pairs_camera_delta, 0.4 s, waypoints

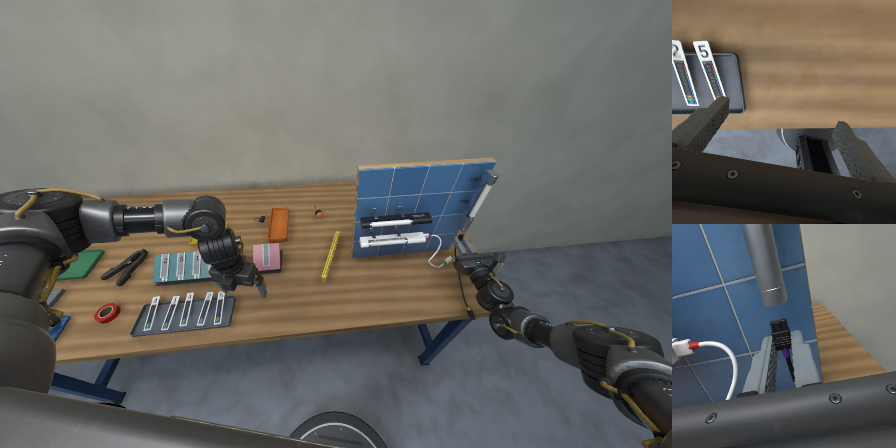R 438 60 822, -11 -72 69, 99 -8 8, 17. L -274 198 695, 0 71 71, 99 9 -9, 110. Base. Camera 764, 0 -71 -71

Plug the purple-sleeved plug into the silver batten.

R: position x=-2 y=-15 z=+13 rotation rx=+0.3 ry=+0.3 rz=+0.2 grip=-17 | L: position x=+0 y=+0 z=+0
